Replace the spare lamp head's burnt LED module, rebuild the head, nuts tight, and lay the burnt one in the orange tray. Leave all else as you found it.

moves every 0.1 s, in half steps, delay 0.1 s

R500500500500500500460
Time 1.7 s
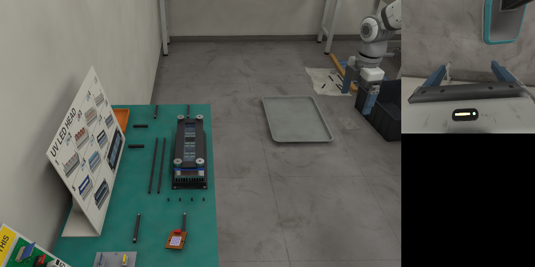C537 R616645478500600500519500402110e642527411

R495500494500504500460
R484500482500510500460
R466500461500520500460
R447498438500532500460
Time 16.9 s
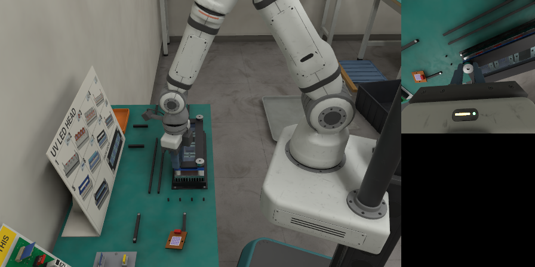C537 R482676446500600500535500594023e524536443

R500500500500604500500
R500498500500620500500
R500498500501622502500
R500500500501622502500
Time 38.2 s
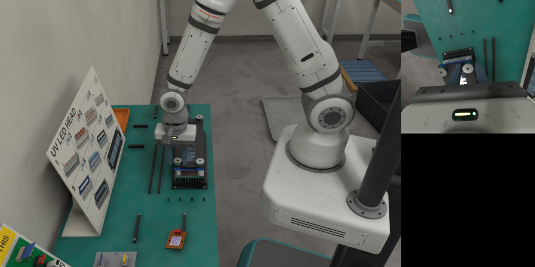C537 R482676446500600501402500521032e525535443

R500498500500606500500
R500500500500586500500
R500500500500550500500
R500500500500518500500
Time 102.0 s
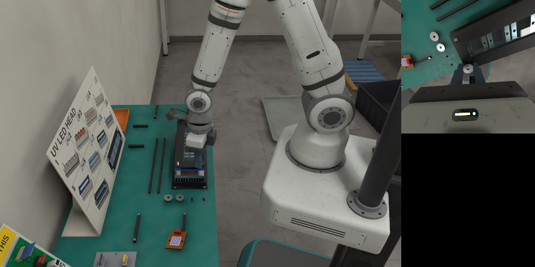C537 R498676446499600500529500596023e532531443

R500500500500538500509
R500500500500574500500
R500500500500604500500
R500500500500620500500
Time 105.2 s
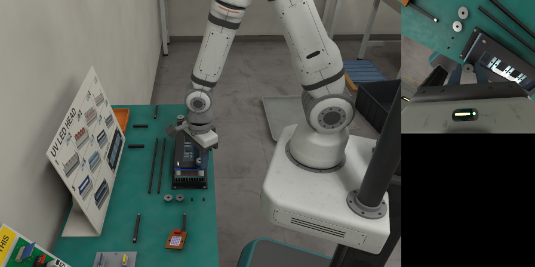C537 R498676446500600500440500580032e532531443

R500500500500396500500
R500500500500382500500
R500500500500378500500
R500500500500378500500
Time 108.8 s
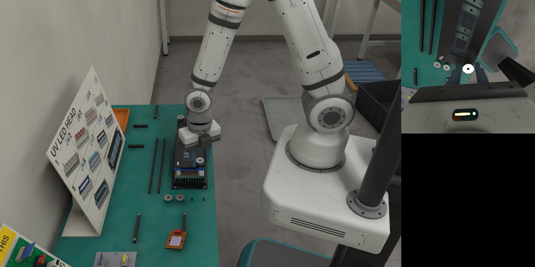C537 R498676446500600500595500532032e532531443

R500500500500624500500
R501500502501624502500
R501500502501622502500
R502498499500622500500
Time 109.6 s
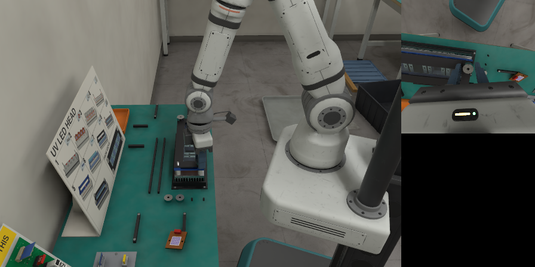C537 R498676446500600501522501402032e532531443

R500500500500624500500
R500500500500622500500
R500500500501622502500
R500500500501622502500
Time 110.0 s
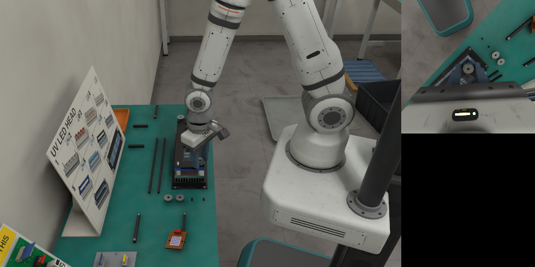C537 R498676446500600500437500422032e532531443

R500500500500622500500
R500500500500624500500
R500500500500624500500
R500498500500620500500
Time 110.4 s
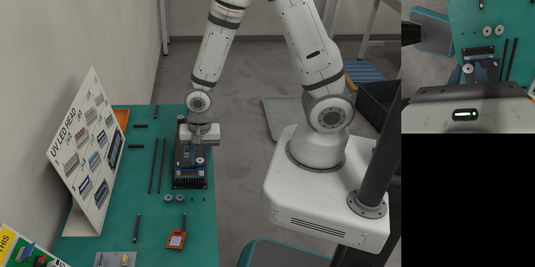C537 R498676446500600500401500512032e532531443

R500498500500606500500
R500500500501586502500
R500500500501550502500
R500500500500518500500
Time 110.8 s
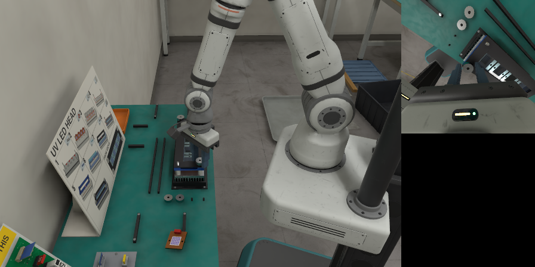C537 R498676446500600500437500578032e532531443

hold
hold
R500500500500482500468
R500500500500460500500
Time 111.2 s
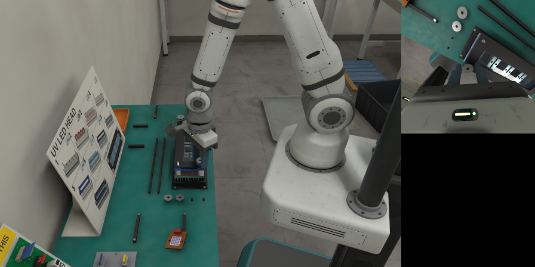C537 R498676446500600500444500583032e532531443

R500498500500426500500
R500498500500396500500
R500498500500382500500
R500498500500378500500
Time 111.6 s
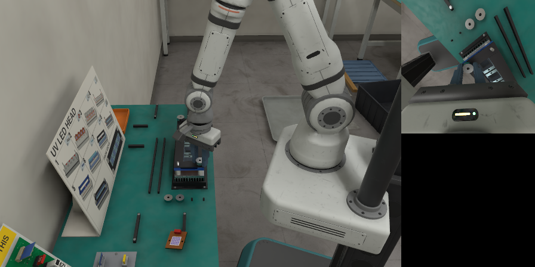C537 R498676446500600500411500545023e532531443

R500500500499378498500
R502500499499378498500
R502500499500376500500
R502500499500376500500
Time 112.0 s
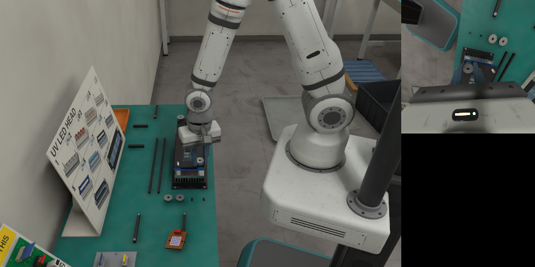C537 R498676446500600500405500470023e532531443

R502500499499378498500
R502498499499378498500
R502498499500378500500
R502498499502376499500
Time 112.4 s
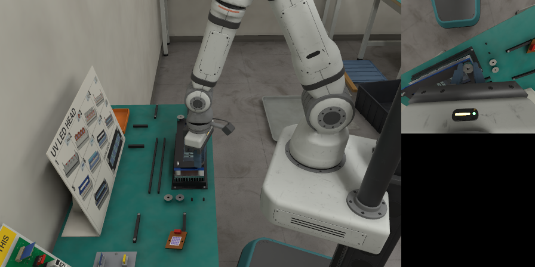C537 R498676446499600500475500403023e532531443

R503500500502376499500
R503500500500378500500
R501500502499378498500
R501500502502378499500
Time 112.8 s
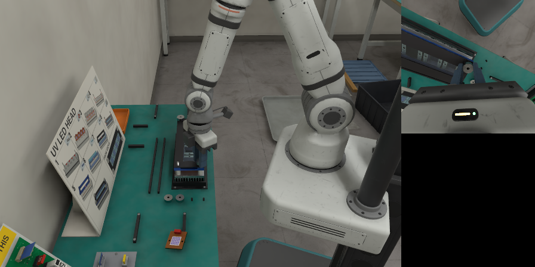C537 R498676446499600500560500420023e532531443

R501498502500378500500
R501498502500376500500
R501498502502376499500
R501498502502378499500
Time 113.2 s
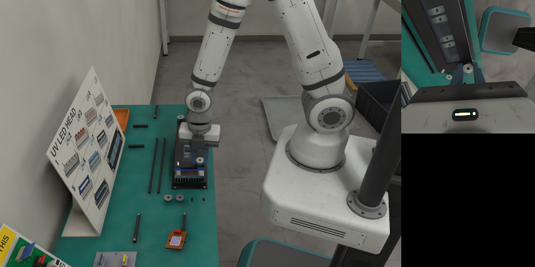C537 R498676446499600500600501498023e532531443

R501496502500378500500
R500496500500380500500
R500496500500392500500
R500496500500414500500
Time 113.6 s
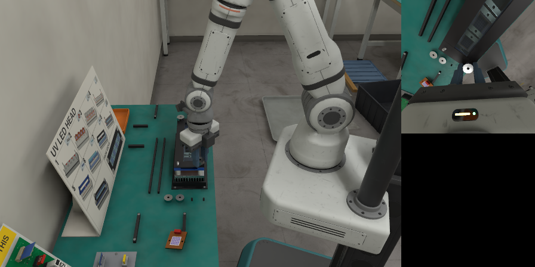C537 R498675446500600500565500576023e533531443

R498498501500450500500
R500498500500482500500
R500500500
hold
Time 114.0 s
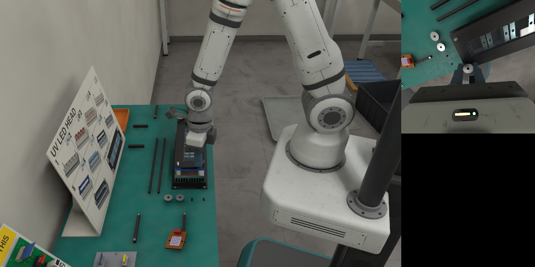C537 R498675446500600500529500596023e533530443

R500498500
R500490500
R499480498500502500500
R498474494500516500500
R495474488500536500500
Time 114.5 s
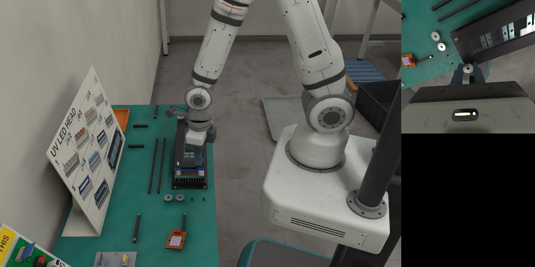C537 R498673446500600500530500595023e535529443

R490484477500566500500
R488494465500594500500
R484500453500610500500
R480500446500616500500
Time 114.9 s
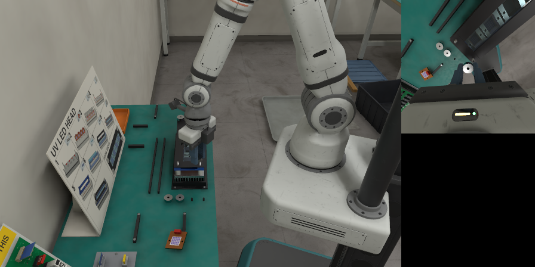C537 R497670442500600500561500579023e538528440

R480500449500620500500
R485500458500620500500
R491508471498620501500
R494518484498620501500
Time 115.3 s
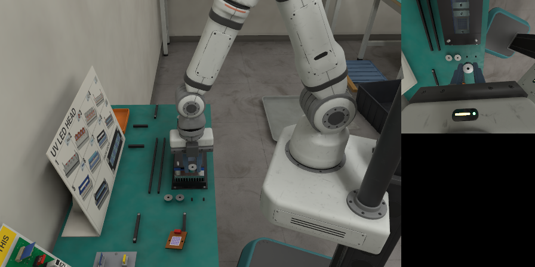C537 R493670431500600501600500496023e536529435

R496538493500620500500
R499554498500620500500
R500560500500616500500
R500558500500608500500
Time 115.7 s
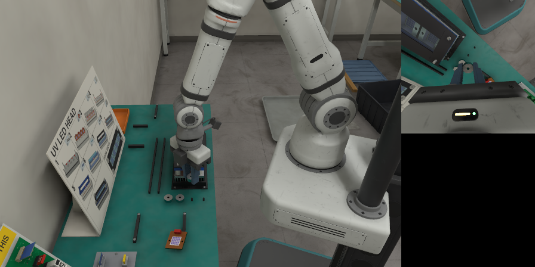C537 R492675428500600500569500428023e528533433

R500544500500582500500
R502526499500552500500
R503510500501526502500
hold
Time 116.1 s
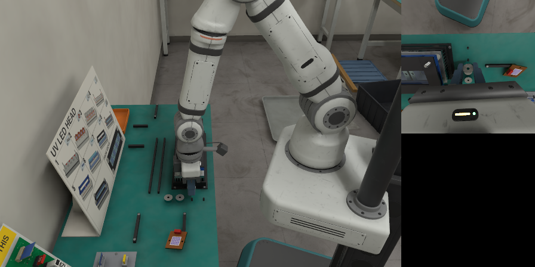C537 R492687428500600500504500400023e519539432

R500500500
hold
hold
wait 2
R500512500
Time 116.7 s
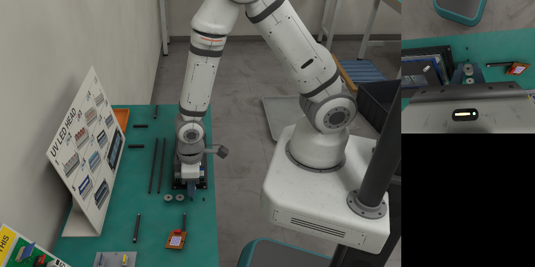C537 R492687428500600501500501400023e519540432

R498526501
R498536501
R500540500
R502534499
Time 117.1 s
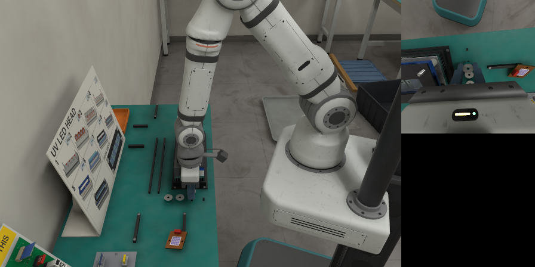C537 R492692429500600501500501400023e514543431

R500524500
R500512500
hold
R500502500
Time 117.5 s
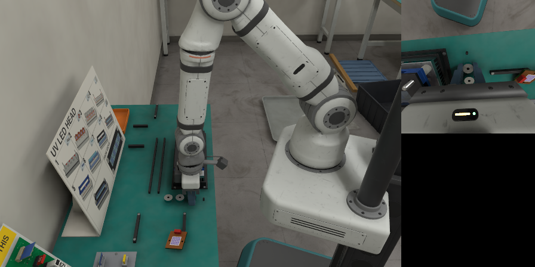C537 R492697429500600500500500400023e510547431

hold
R500502500500500500515
R500500500
hold
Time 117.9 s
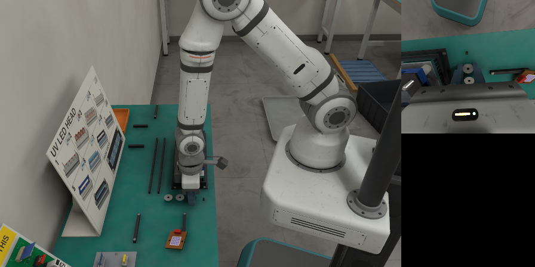C537 R492697429500600501501501400023e510547431

R500496500
R500494500
R500484500
R500470500
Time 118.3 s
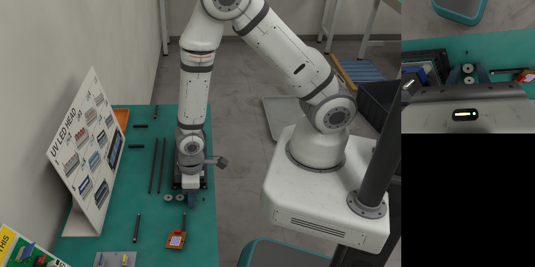C537 R492696428500600501501501400038e510547431

R500442500
R500416500500502500500
R500404500500514500500
R501408502499532498500
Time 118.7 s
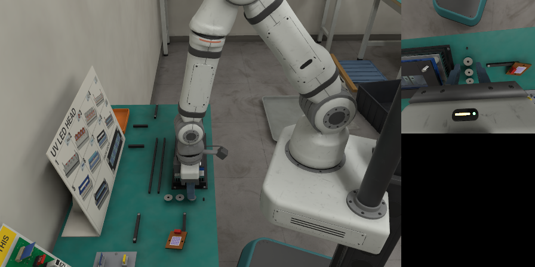C537 R492688428500600501500501400038e520538432

R499432511499562498500
R497458527500588500500
R493482551500604500500
R490494572500610500500
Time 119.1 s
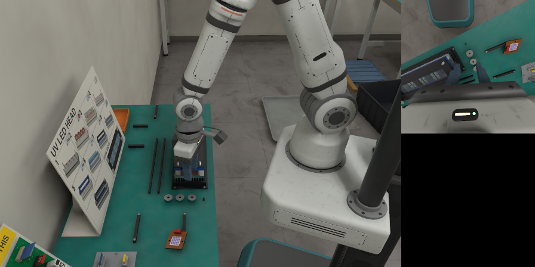C537 R492670431500600500459500409038e535530435

R488500597500612500500
R484500614502612499500
R484500622502612499500
R485500624503612500500
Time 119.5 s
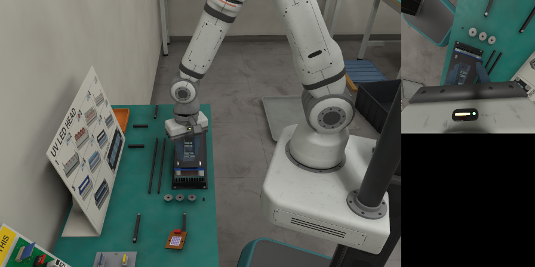C537 R489670447500600500409500458038e534530445

R486500625503612500500
R485500624503612500500
R484500625501612502500
R485500621501612502500
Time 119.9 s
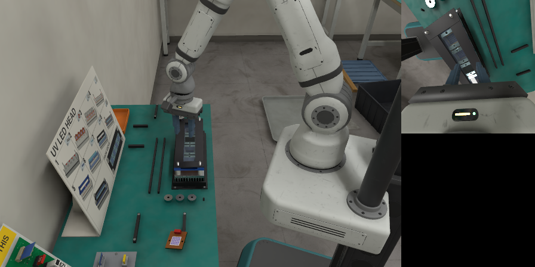C537 R485669476500600500412500547038e532533458

R488500605503612500500
R488502587502612499500
R491508560502608499500
R496516538503598500500
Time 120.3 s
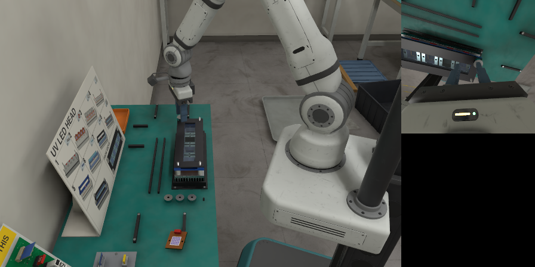C537 R482670498500600500475500597038e530538469

R497524515503574500500
R498528504501548502500
R500526500500522500500
R500518500
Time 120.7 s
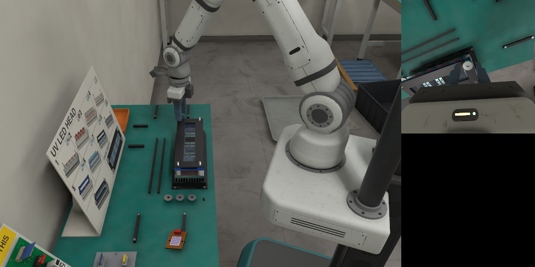C537 R481674503500600500530500595038e527541473

hold
R500502500
R500500500
hold
hold
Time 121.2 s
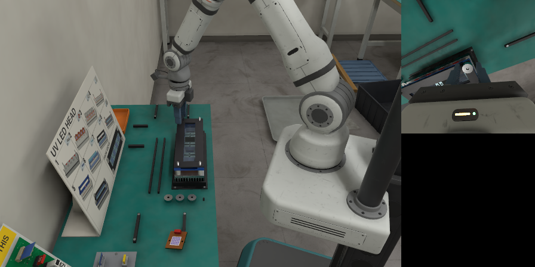C537 R481677503500600500533500594038e526542474

R500500500500484500462
R500500500500462500500
R499500498500428500500
R500500500500396500500
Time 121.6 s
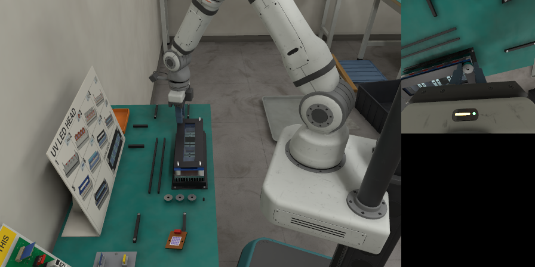C537 R481677503500600500514500599025e526542474

R500500500500380500500
R500500500500378500500
R500500500500378500500
R500500500500376500500
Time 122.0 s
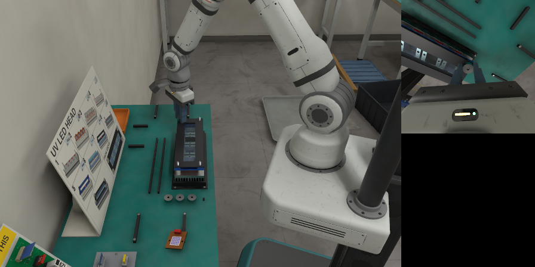C537 R481677503500600501443500582024e526542474

R500500500499376498500
R500500500499378498500
R500500500499378498500
R500500500499378498500
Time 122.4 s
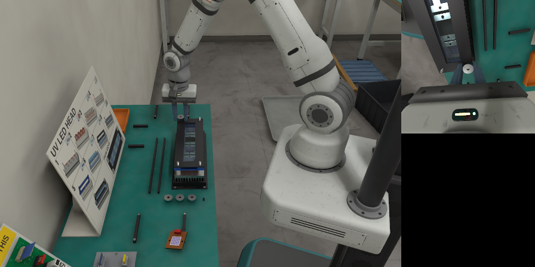C537 R481677503500600501400500507024e526542474

R500500500500376500500
R500500500500376500500
R500500500500378500500
R500500500500378500500
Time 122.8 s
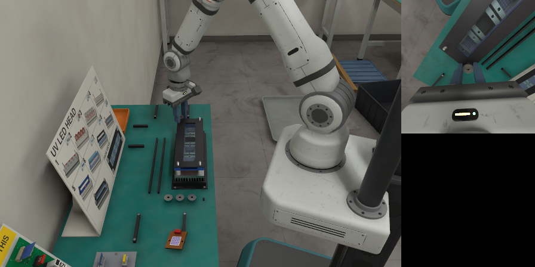C537 R481677503500600500441500419024e526542474

R500500500499378498500
R500500500499378498500
R500500500500376500500
R500500500500376500500
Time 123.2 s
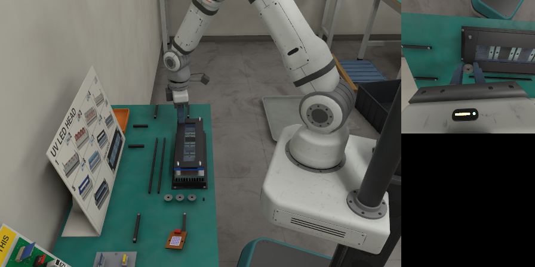C537 R481677503500600501526500403024e526542474

R500500500500378500500
R500500500499378498500
R500500500499376498500
R500500500499376498500
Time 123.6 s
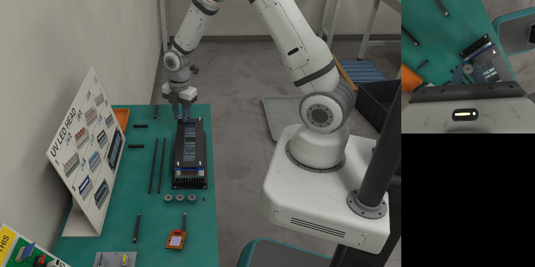C537 R481677503500600501592500460024e526542474

R500500500500378500500
R500500500500380500500
R500500500500394500500
R500500500500414500500
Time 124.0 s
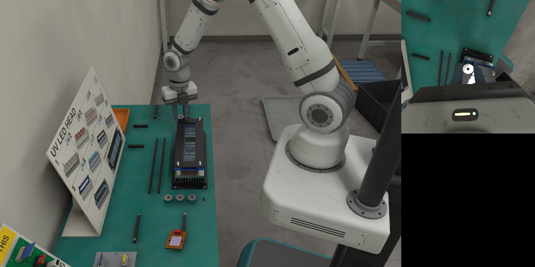C537 R481677503500600501593500536024e526542474

R500500500500450500500
R500500500500482500500
hold
hold
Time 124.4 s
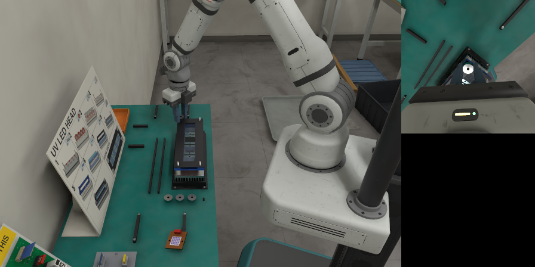C537 R481677503500600501571500570024e526542474

R500500500500516500510
R500500500500538500508
R500500500500574500500
R500500500500604500500
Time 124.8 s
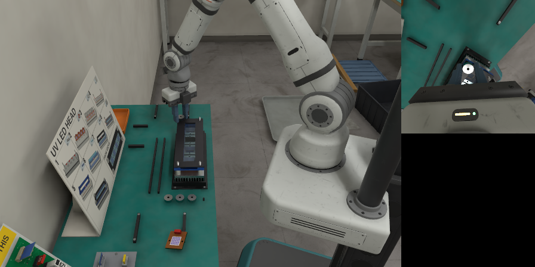C537 R481677503500600501583500555033e526542474

R500498500500620500500
R500498500500622500500
R500500500500622500500
R500500500500624500500
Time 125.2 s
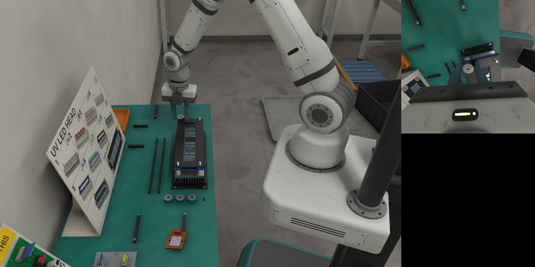C537 R481676503500600500596500473032e526542474

R500500500500624500500
R500498500500622500500
R502500499500622500500
R500500500500622500500
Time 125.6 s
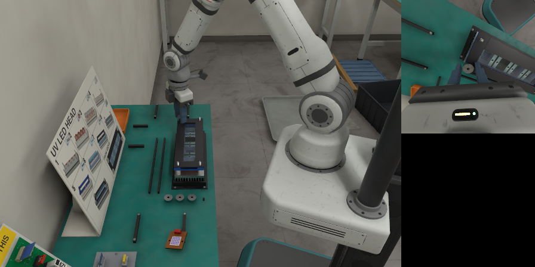C537 R481676503500600500539500408032e526542474

R500500500500622500500
R500500500500624500500
R502500499500624500500
R500500500500622500500
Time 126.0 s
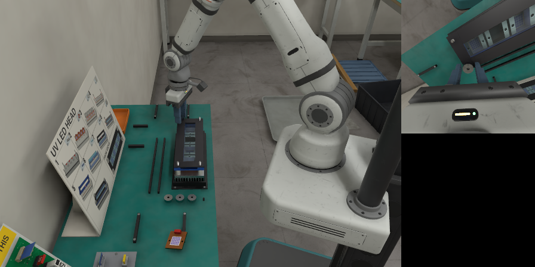C537 R481677503500600500452500412032e526542474

R500498500500622500500
R500498500500622500500
R500500500500622500500
R500500500500624500500
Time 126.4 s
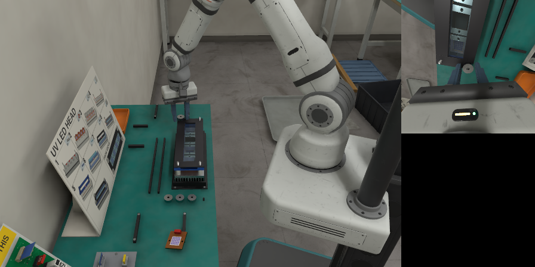C537 R481676503500600500402500483032e526542474

R500500500500624500500
R500500500500622500500
R500500500500622500500
R500500500502620499500
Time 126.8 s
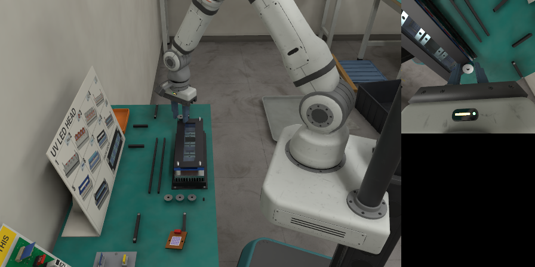C537 R481677503500600500425500566032e526542474

R500498500502606499500
R502498499500586500500
R500500500501550502500
R500500500501518502500
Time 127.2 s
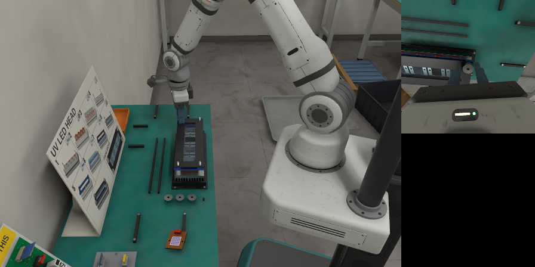C537 R481676503500600500481500598032e526542474

R500500500
hold
R501500502500496500468
R500500500499484498500
